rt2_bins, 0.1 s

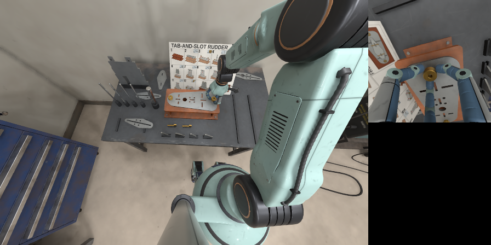R 437 56 878, 0 1 -100, -71 70 1, 28, tips 0 -21 146, 19 12 146, -20 12 147. Base. Camera 29 213 1500, 37 2 -93, 5 -100 0

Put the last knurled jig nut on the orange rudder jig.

0 128 128 128 128 128 128 168 128 128 128 128 127 128 128 128 128 128 128 128
